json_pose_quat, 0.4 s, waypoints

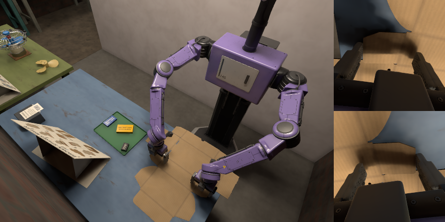R 608 -133 26, 0 4 -100, 1 -100 -4, 94. L 605 146 26, 0 -4 -100, 1 -100 4, 94. Base. Camera 983 193 1017, -51 -38 -77, -62 79 2
{"right": {"position": [0.608, -0.133, 0.026], "rotation": [0.021, -1.000, -0.007, -0.002], "gripper": 0.094}, "left": {"position": [0.605, 0.146, 0.026], "rotation": [0.018, 1.000, 0.007, 0.001], "gripper": 0.094}, "base": [0.000, 0.000, 0.000]}

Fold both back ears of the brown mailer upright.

{"right": {"position": [0.606, -0.117, 0.063], "rotation": [0.099, -0.995, -0.005, 0.000]}, "left": {"position": [0.604, 0.131, 0.063], "rotation": [0.097, 0.995, 0.007, 0.002]}}
